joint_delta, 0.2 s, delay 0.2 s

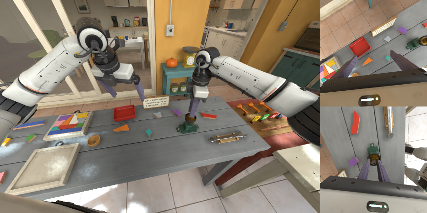R joints 87 10 -78 64 -98 99 138, 553 -48 130, 0 0 -100, -100 -9 0, 27. L joints 75 48 -51 111 -108 109 53, 502 249 218, 34 0 -94, 2 -100 0, 128. Torso joints 390. Base. Head 13 42. Camera 152 19 506, 73 17 -67, 23 -97 0

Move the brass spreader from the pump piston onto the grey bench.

R500500501500499500522483 B500500500
